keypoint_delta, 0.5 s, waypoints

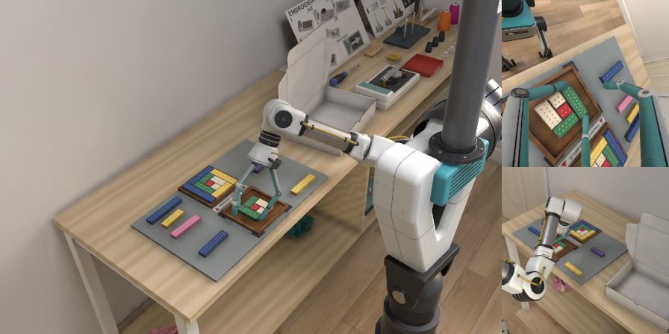R -77 1051 1106, -36 82 -44, -93 -29 24, 83, tips 0 -48 200, 40 23 199, -42 25 199. Base. Camera 1094, -4 63 78, 100 6 0

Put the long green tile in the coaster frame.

R501500501504501499495498502t500499500i500500500m499501501
